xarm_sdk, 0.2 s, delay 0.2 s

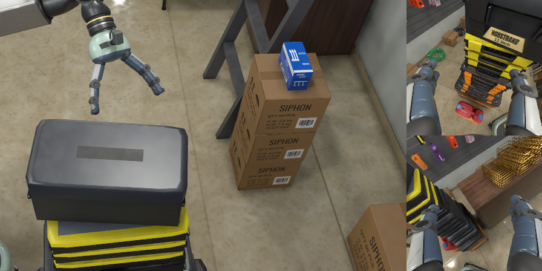R 651 -183 1252, 79 35 -51, 25 -94 -24, 126, tips 0 -75 146, 12 74 147, -12 74 147. L 614 406 1272, 76 -37 -53, -42 -91 3, 126, tips 0 75 145, 12 -74 147, -12 -74 147. Camera 1125 -200 2200, -28 54 -79, 81 58 11
right.set_servo_cartesian([651.0, -183.0, 1252.3, -154.3, -55.8, -6.6])
right.set_gripper_position(850)
right.move_thumb(0.0, -74.9, 145.6)
right.move_index(11.5, 73.6, 146.7)
right.move_middle(-11.5, 73.6, 146.7)
left.set_servo_cartesian([613.7, 405.6, 1271.6, 176.8, -58.0, -22.2])
left.set_gripper_position(850)
left.move_thumb(0.0, 75.2, 145.4)
left.move_index(11.5, -74.1, 146.5)
left.move_middle(-11.5, -74.1, 146.5)

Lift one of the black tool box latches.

right.set_servo_cartesian([651.0, -183.0, 1252.4, -154.3, -55.8, -6.7])
left.set_servo_cartesian([620.7, 411.4, 1287.6, 200.1, -50.9, -53.1])
